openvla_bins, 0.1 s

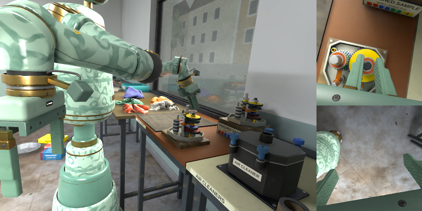R -203 99 298, -6 98 21, 4 22 -98, 110. L 174 3 833, 40 83 39, 41 22 -88, 19. Base. Camera 338, 6 -98 -21

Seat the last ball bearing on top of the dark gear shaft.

128 128 128 128 128 128 255 128 132 128 128 128 128 43 128 128 128
